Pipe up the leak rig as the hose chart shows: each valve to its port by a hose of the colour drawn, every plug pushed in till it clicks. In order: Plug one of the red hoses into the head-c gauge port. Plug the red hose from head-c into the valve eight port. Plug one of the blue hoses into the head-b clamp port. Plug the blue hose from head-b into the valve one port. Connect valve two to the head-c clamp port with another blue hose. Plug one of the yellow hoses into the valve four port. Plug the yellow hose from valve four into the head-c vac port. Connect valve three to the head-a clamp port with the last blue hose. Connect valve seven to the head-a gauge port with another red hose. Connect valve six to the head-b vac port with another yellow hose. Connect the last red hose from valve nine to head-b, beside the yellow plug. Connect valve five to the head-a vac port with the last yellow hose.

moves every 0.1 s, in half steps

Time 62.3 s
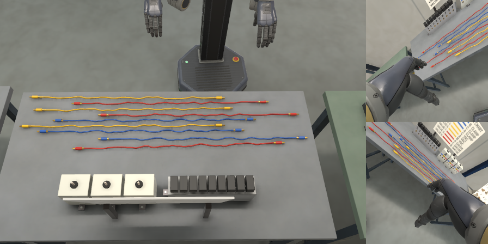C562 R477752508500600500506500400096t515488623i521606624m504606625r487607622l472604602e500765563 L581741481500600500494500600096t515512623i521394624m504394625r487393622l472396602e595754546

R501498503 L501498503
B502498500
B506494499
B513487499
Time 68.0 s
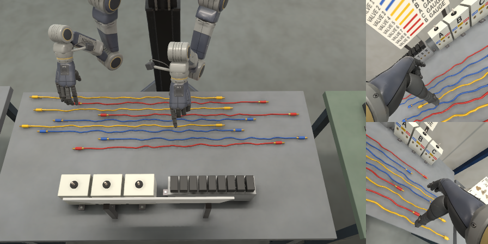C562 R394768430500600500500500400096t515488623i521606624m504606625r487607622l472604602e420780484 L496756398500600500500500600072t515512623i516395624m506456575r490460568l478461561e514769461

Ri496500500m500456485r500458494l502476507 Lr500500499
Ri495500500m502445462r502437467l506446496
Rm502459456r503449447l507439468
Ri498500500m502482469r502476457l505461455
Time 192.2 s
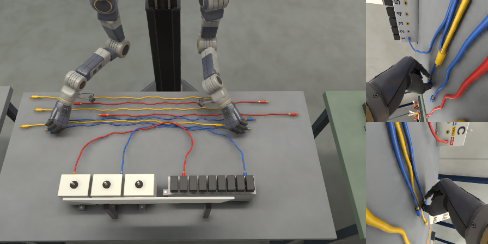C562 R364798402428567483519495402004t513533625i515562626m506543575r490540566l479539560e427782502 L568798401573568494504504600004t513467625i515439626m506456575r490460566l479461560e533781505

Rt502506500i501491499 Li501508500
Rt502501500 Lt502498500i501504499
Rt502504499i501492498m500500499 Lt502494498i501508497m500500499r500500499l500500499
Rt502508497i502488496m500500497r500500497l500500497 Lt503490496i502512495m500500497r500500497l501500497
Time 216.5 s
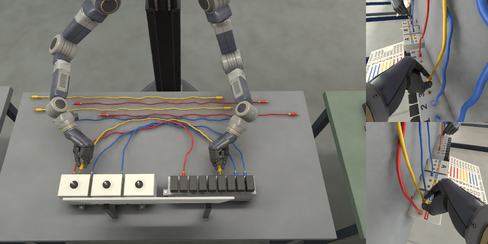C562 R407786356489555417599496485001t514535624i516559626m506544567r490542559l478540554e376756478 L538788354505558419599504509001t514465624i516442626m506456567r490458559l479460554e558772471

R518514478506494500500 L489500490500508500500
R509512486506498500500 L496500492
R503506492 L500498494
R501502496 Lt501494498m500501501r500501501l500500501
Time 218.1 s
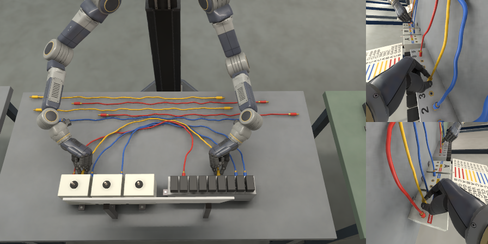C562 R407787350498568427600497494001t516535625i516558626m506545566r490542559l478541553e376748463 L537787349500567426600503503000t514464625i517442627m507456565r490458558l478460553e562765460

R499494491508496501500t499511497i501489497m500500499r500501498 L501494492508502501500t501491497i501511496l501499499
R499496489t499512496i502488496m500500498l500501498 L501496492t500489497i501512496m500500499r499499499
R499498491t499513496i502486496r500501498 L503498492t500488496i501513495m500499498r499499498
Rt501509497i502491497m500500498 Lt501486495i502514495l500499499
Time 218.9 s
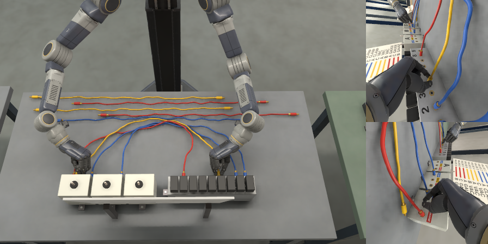C562 R406787348498570428600498495000t515540625i517552626m506543573r490540565l479539558e377745459 L537787348499570428600504502000t515464624i517442626m507455563r490457557l478458551e563763457

Rt500503499i500495498r500500502
Rt501509497i502489497m500500498r500501498l500501499
Rt502515494i503485494m500500497r500500497l501500497 L499500502t501490497i501511496
Rt502516494i503485494m500500497r500500497l501500497 L499502502500502500500t500498499i500503499
Rm500500497r500500497l501500497 L501504503t500501500i500499500
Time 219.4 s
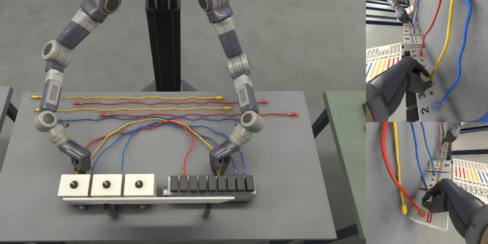C562 R406787348498570428600498495000t515542624i523549625m506544571r490540563l479539556e377745459 L537787348499570428600504502002t514465624i517441626m507455563r490457557l478458551e563763457

Rm500500497r500500497 L501504503502504501500t500502500i500498500
Rm500500497r500500497l500500498 L501506503t500503500i500497500
Rt504508497i496492496m500500497r500500497l500500498 Lt501505500i500495500m500500501r500500501l500500501
Rm500500497l500501498 Lt501505500i499496499m500502504r500500502l500502503
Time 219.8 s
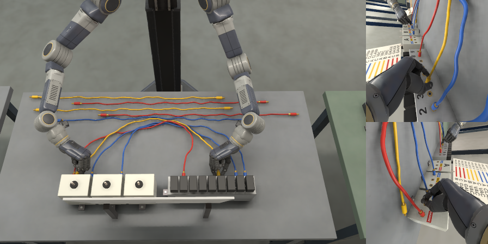C562 R406787348498570428600498495000t511549621i522544623m506544567r490540559l479539554e377745459 L537788348497570429600504500008t515469624i517437626m507455563r490457557l478458552e563762457

Rm500500497r500501497l500501498 Lt501502500m500502507r501503504l501503505
Ri498492496m500500497l500501498 Li499500499m500502508r500501504l500501504
Rm500500497 Lt500494500i499505500m500500507r500502507l501501506
Rt507507498m500501498r499501499l500501499 Li500504500
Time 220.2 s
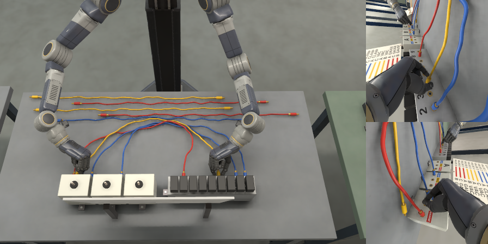C562 R406787348498570428600498495000t508548621i518544623m506544564r490541557l479541552e377745459 L537788348497570429600504500005t515468624i516438626m507457573r490460564l478461558e563762457

Lt500495500i500505500
Rr500501499l500501499 Lt500495500i501505500
Rr500502499 Lt500501500i500503500
Lt500491497i501508497l500500499
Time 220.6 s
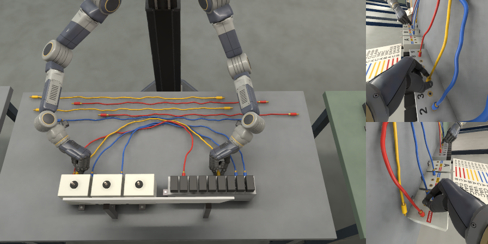C562 R406787348498570428600498495000t508548621i518544623m506545563r490542556l478542551e377745459 L537788348497570429600504500002t515466625i516441626m507457574r490460566l479461560e563762457

Lt502480492i503519492m500500497r500500497l500500497
Lt504469486i506528486l501500497
L500498500m500500497r500500497
L500496494i506528486m500500497r500500497l501499497
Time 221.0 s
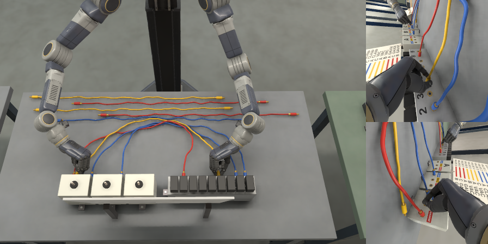C562 R406787348498570428600498495000t508548621i518544623m506545563r490543556l478542550e377745459 L537788348497571429600504500000t515463624i516442625m507456571r490460563l479461557e563762457

L501494485m500500497
L501494479m500500497r500500497
L502494475t502471487m500500497r500499497l500500498
L502496475
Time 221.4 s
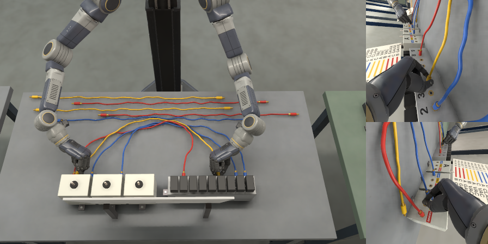C562 R406786348498570428600498495000t508548621i518544623m506545563r490543556l478542550e377745459 L537788346497571430600504500000t520463624i516443625m507456567r490460559l479460554e563760454

L502496482t498472487m500500497r500499497l500500498
L504496495
L503496503
Lt496471487m500499498r500499499l500499499
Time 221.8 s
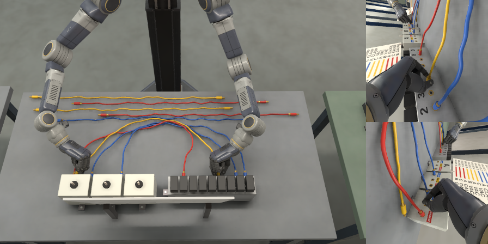C562 R406787348498570428600498495000t508548621i518544623m506545563r490543556l478542550e377745459 L537788345497571429600504500000t519463624i516443625m507456565r490459557l479460552e563760454

hold
hold
Lr499499499l500499499
hold
R501496503t508506498i501493497l500500501
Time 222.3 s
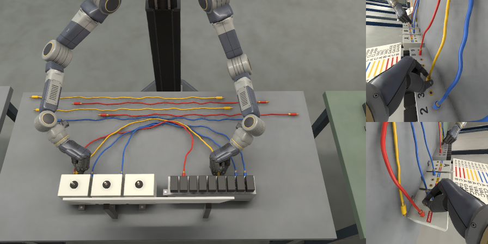C562 R406787348498570428600498495000t508548621i518544623m506545563r490543556l478542550e377745459 L537788345497571429600504500000t519463624i516443625m507455563r490458556l478458551e563760454

R501486503500504500500t508499500i500501500m500500502r500498502l501499503
R502478507503512499500t507488502i498513502m500499508r500499503
R506470525504522499500t506482503i497519502m500497509r500499506l500499505 Lt496472486i505528485r500499500
R511472544505530497500t506483503i497519502m500499508r500499505l500499504
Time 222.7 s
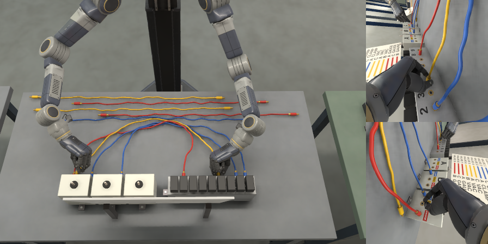C562 R407783350492571430599497486000t509541622i517551623m506543570r490542559l479541554e374744463 L537788345497571429600504500000t518463624i516443625m507455563r490458556l478458551e563760454

R512482552505534497500t506488503i498514502r500499503
R514494553508534496500r500500502l500500502e467482542
R516498554508534496500m500500501r500500502l500500502e473482535
R515502558506532496500e484496537
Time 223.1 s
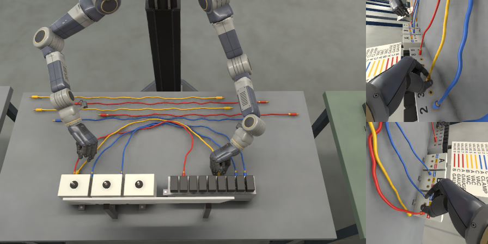C562 R409781361476574438592497461009t515529625i515564625m506543574r490541563l478540558e367742473 L538788345497571429600504500000t517462624i517443625m507455563r490457556l478458551e563760454

R514512559504528495500r500500502
R511526554503520497500r500500502l501500501 L498496499
R508546534503512499500
R503560516r500499501l501499501
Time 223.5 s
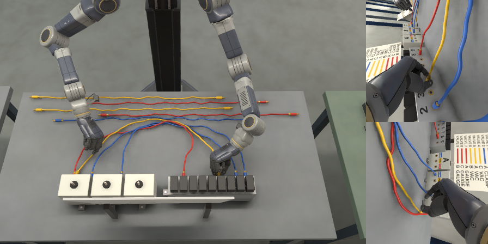C562 R411786372469576443585496448009t515529625i515564625m506543574r490541566l479540559e368749482 L538788345497571429600504500000t517463624i517443625m507455563r490457556l478458551e563760454

R500562506
R499552504
R499536502
R499520502
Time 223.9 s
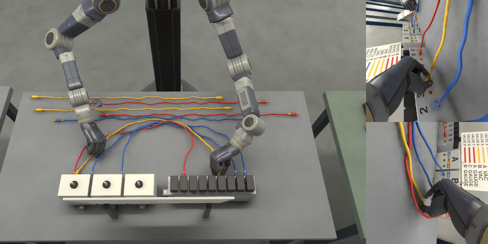C562 R411798373469576443585496447009t513529624i515564625m506543574r490540566l479539560e371753484 L538788345497571429600504500000t517463624i517443625m507455563r490457556l478458551e563760454

hold
Rt503499500
Rt504499500
hold
Rt503505500i500496500
hold
R497506503502498501500i501495500
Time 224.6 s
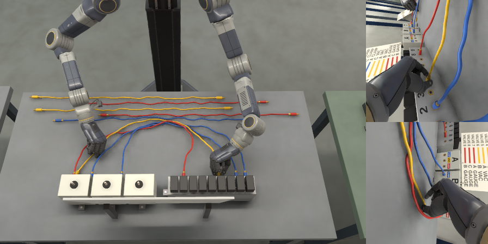C562 R411798373469576443585495447008t512530624i515564626m506543574r490540566l479539560e371754484 L538788345497571429600504500000t517463624i517443625m507455563r490457556l478458551e563760454

R494502513502496501500t503505500i501494500
R493500521502496501500t502505500i501493500
R497500516i501492499
R497500508t501504500i501492499
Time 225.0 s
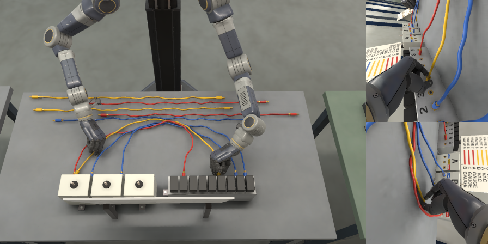C562 R411797375470576442586496449000t514537624i516558626m506543574r490540566l479539560e370752486 L538788345497571429600504500000t517463624i517443625m507455563r490457556l478458551e563760454

Rt501504500i501493499
Rt501504500i501494499
Rt501505500i501493499
R501498498t501497499i500504499
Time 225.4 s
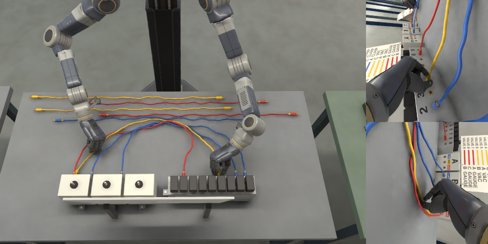C562 R411797376470576443586496449000t514539625i516555626m506543574r490540566l479539560e370752486 L538788345497571429600504500000t517462624i517443625m507455563r490457556l478458551e563760454

R502488488500502500500t501496499
R502476482500504500500t501496499i500506498
R501464490i499503500
R503454499t500499500
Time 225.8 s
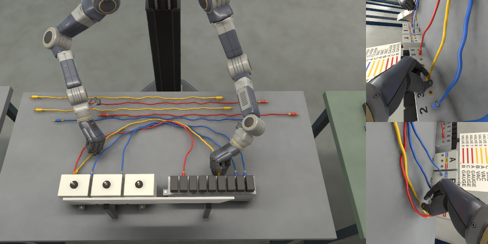C562 R411793373469576444585496448002t515535624i516559625m506543574r490540566l479539560e370751483 L538788345497571429600504500000t517463624i518443625m507455563r490457556l478458551e563760454

R499446502t500501500i500499501
R499446502i500499500
R499458502e489478490
R502474501e492484491
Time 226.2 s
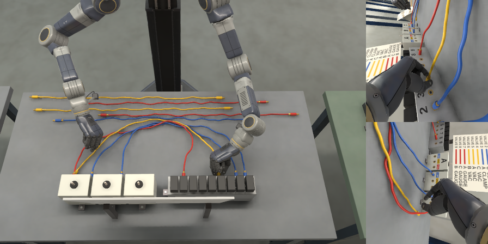C562 R411783373469576443585496448001t515535624i516558625m506543574r490540566l479539560e367747482 L538788345497571429600504500000t517463624i518443625m507455563r490457556l478458551e563760454

R500488500e496492494
hold
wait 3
R499500502
R497502501
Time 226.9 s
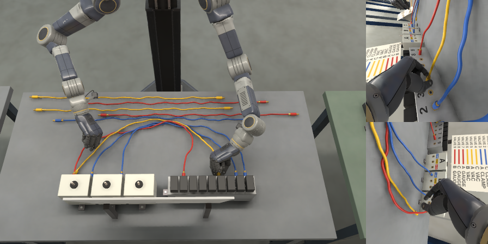C562 R411781373469576443585496448000t515535624i516558625m506543574r490540566l479539560e367746481 L538788345497571429600504500000t517463624i518443625m507455563r490457556l478458551e563760454

hold
hold
R499508504500502500500t500498500i500502500
R499520504t500496500i500504500
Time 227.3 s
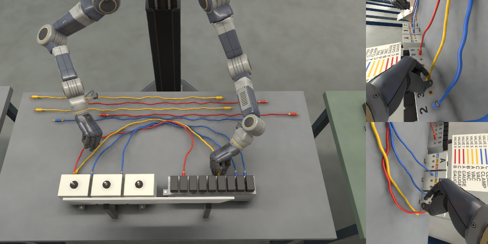C562 R411782373469576443585496448001t515535624i516558625m506543574r490540566l479539560e367747482 L538788345497571429600504500000t517463624i518443625m507455563r490457556l478458551e563760454

R497540503501504498500
R494558504501506498500
R494560504
R497552503
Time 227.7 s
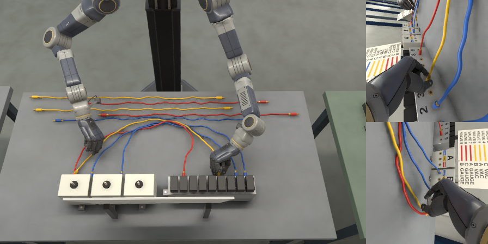C562 R410793373467577445583496445006t515532624i516562625m506543574r490540566l479539560e370752484 L538788345497571429600504500000t517463624i518443625m507455563r490457556l478458551e563760454

R499536502 Lt497473487i504528485
R501520503
R499510502500502500500
hold
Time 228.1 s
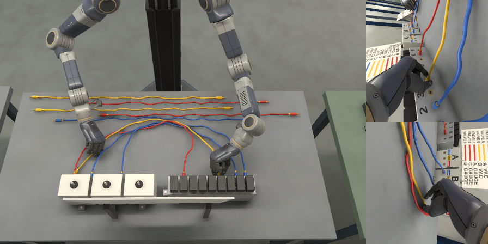C562 R410798373467576444583495445006t513532624i516562625m506543574r490540566l479539560e372754485 L538788346497571429600504500000t516463624i517443625m507455563r490457556l478458551e563760454

hold
Rt502503500i500497500
Rt502504500i500496500
Ri500495500
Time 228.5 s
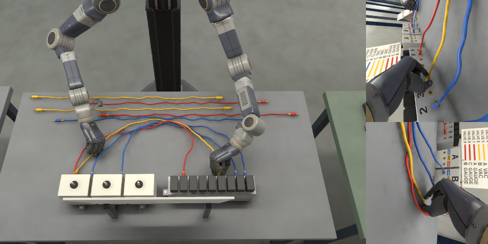C562 R410798373467576444583495444005t513532624i515562625m506543574r490540566l479539560e372755485 L538788346497571429600504500000t516463624i517443625m507455563r490457556l478458551e563760454

Rt502504500i501494500
Rt502504501i501494500
R495510503502500501500i501493499
R495510503t501504500i501492499
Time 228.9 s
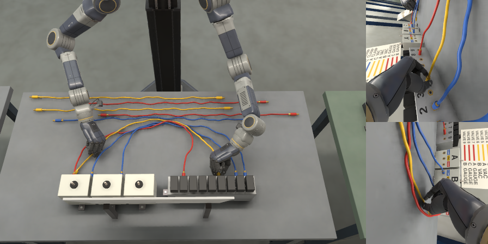C562 R410798373467576444583495445000t514537625i516559627m506543574r490540566l479539560e372755485 L538788346497571429600504500000t516463624i517443625m507455563r490457556l478458551e563760454

Rt501506499i501491498
Rt502507500i502490498
Rt501506500i501490497
Rt501506499
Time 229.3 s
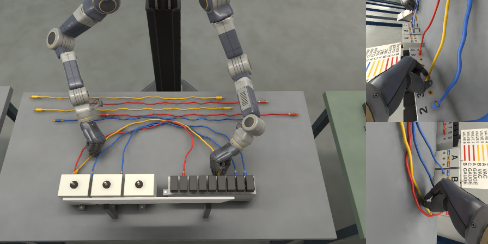C562 R410798373467576444583495445000t514541625i516557627m506543574r490540566l479539560e372755485 L538788346497571429600504500000t516463624i517443625m507455563r490457556l478458551e563760454

Ri501492498
Rt502507497i502487496m500500499r500500499l500500499
Rt502512495i503482494m500500497r500500497l500500497
Rt503515494i504480493
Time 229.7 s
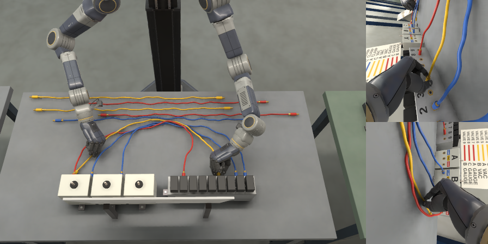C562 R410798373468576444583495445000t514541625i516556627m506543573r490540565l479539558e372755485 L538788346497571429600504500000t516463624i517443625m507455563r490457556l478458551e563760454

Rm500500497r500500497l501500497
Ri503481493m500500497r500500497l501501497
Rm500500497r500500497
Rm500500497r500500497l500500498
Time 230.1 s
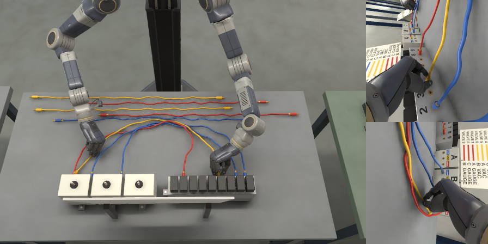C562 R410797373468576443583494445000t514543624i517556627m506543569r490540561l479540555e372755485 L538788346497571429600504500000t516463624i517443625m507455563r490457556l478458551e563760454

Rm500500497r500500497l500500498
Rm500500497l500500498
Rm500500497r500501498l500501498
R496510505m500500497
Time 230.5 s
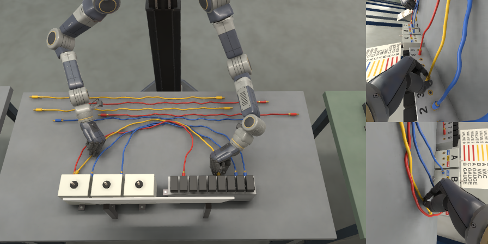C562 R410797373468576444583494445000t514543624i516556627m506543566r490540558l479540552e372755485 L538788346497571429600504500000t516463624i517443625m507455563r490457556l478458551e563760454

R502508513504498501500m500501498r500501499l500501499
R512502527504494501500m500501498r499501499l500501499
R524488548502486501500m500501499
R534472564502482501500r499501499
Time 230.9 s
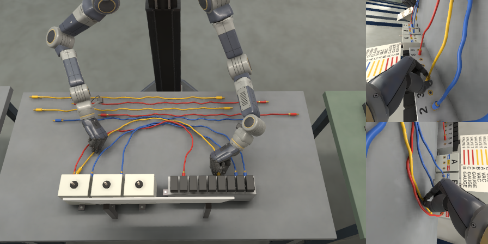C562 R413797379470576443586495449000t514543624i517556627m506545563r490541557l478541551e371754489 L538788345497571429600504500000t516463624i517443625m507455563r490457556l478458551e563760454

R532456570502480501500r500501499l500501500
R525446563502482501500r500502499
R513434544501496498500
R496426526501512498500
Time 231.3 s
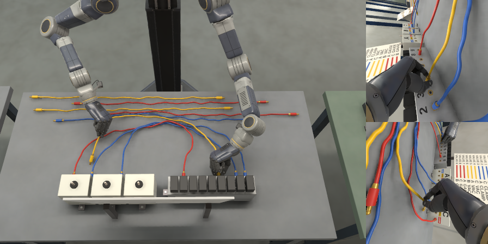C562 R418787390476576440591496459000t514543624i517556627m506545563r490543556l478542551e366748496 L538788346497571429600504500000t516463624i517443625m507455563r490457556l478458551e563760454

R471428505500522500500
R453440489502528501500t502511496i502484494
R439466475502530501500t502510497i502485495e497496484
R431494466500530500500t502506498i501489496e503504486
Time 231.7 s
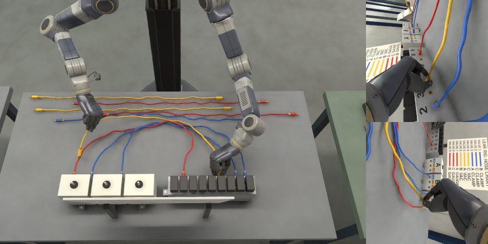C562 R409773389465577447581496441000t514543624i517556627m506545563r490543556l478542551e366748496 L538788346497571429600504500000t516463624i517443625m507455563r490457556l478458551e563760454

R430522464498532499500m500500501r500499501l501499501e514520490
R439542469500532500500i501488496m500500502r500499502e526536492
R452560480499530502500e537548497
R464570488499528502500t502508498i502487496
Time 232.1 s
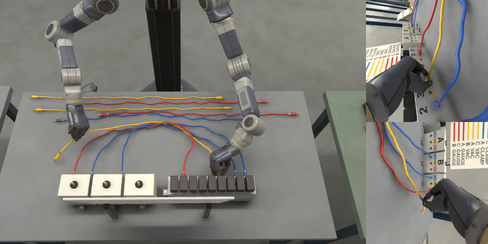C562 R395782383454577456565496424000t514542624i517556627m506545565r490542558l479541552e371754494 L538788345497571429600504500000t516463624i517443625m507455563r490457556l478458551e563760454

R477570494499522502500t502510497i502485495m500500499r500501499
R484562497499516502500t502509498i502487496
R490544499500510500500t502506498i501489497m500499500
R494524500498506499500m500500501r500499501l500500501
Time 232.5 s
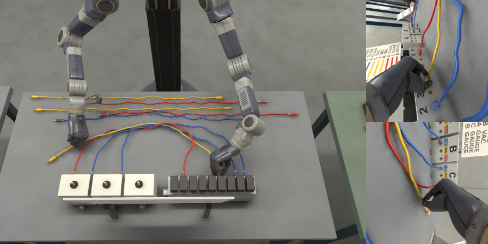C562 R391795382448577463554496416000t514542625i517555627m506544564r490543557l479541552e378763495 L538788346497571429600504500000t516463624i517443625m507455563r490457556l478458551e563761454

R496510501m500500502
hold
hold
R499498502
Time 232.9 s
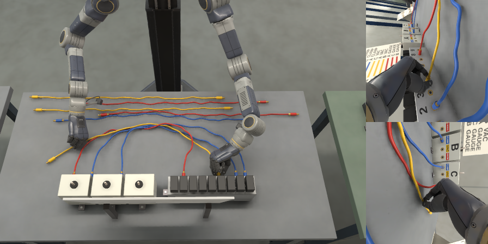C562 R391796382448577463553495416000t514541625i517554626m506544566r490542558l478541553e380764496 L538788346497571429600504500000t516463624i517443625m507455563r490457556l478458551e563761454

hold
hold
Rr500500501 L499494496t497480492i503521490
R499496502t501503499i500496499m500499503r500500502l500500502 Lt499494498i501506498
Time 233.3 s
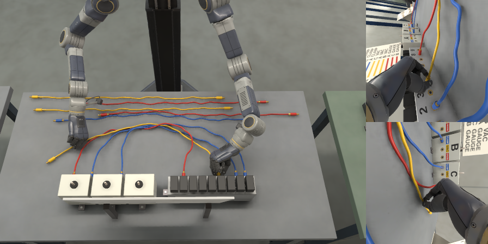C562 R391796382448577463553495416000t514541625i517554626m506544566r490542558l478541553e380764496 L538788345497571429600504500000t516463624i518443625m507455563r490457556l478458551e563760454

R499488502t501495500i499504500m500500506r500499504l501498505 Lt500501500i499499500
R496478499499500502500t501490500i498512501m500499507l500499503 Lt500503500i498497500
R479468487498498506500t501490499i498514500m500500506 L499494497t500503500i499497500
R463462473495496509500i498512500m500500503r500500502l500500502 Li499498500
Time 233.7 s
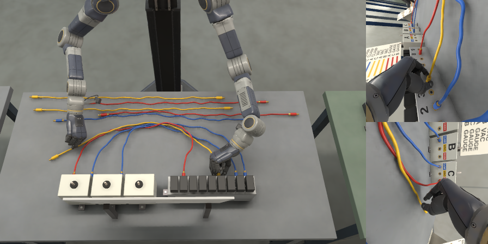C562 R389792380446575462554496416004t515533625i515561628m506543573r490541562l478540556e377762494 L537788344497570429600504500004t517466624i517440625m507455563r490457556l478458551e563760454

R447474463493496508500t500498500i500503498r500500502
R440490459493496508500i500499498r500500502 Li499500500
R443496462495496509500i500498499r500500502l500500501
R452496467496496507500 Lt499500500
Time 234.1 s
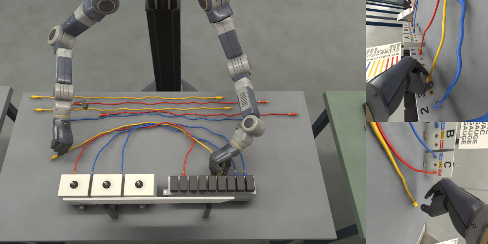C562 R376789371443570458557496418007t515531625i515563625m506544574r490541565l478540559e372755489 L537788344497570429600504500005t517467624i516439625m507455563r490457556l478458551e563760454

R466496476496498505500 L501498503
R481498487l501499501 Lt499500499
R493498496
hold
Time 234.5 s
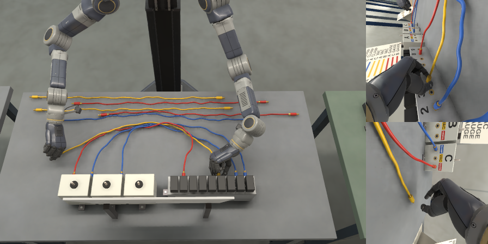C562 R371788367442568456558496418007t515531625i515563625m506544574r490541566l479539560e370752487 L537788344497570429600504500005t516467623i516439625m507455563r490457556l478458551e563760454

R499498502
Lt500500501
R501498504 Lt500501501i500499500m500502503r500502504l500501503
R506500513 Lm500503504r500501504
R513500519500502500500 Lt500501500i500498500m499501507r500502507l501502506
